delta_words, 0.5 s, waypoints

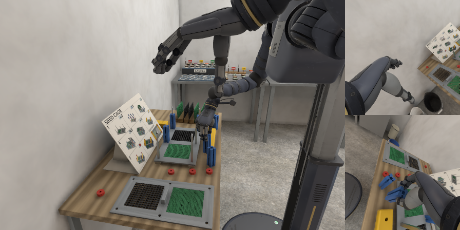R 152 521 919, 0 100 0, -59 0 -81, 24, tips 16 26 124, 24 65 125, 7 65 126, -10 41 57, -22 41 52. L 32 95 396, -26 95 15, 83 30 -47, 96, tips 15 12 123, 21 -106 124, 4 -106 125, -13 -107 122, -28 -104 102. Base. Camera 647, -1 40 92, 100 3 0

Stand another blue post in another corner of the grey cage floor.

R left 5 up 113 near 3 ccw 5 close 15t502521494i499490497m499489495r499502499l500500500 L right 0 B500500500
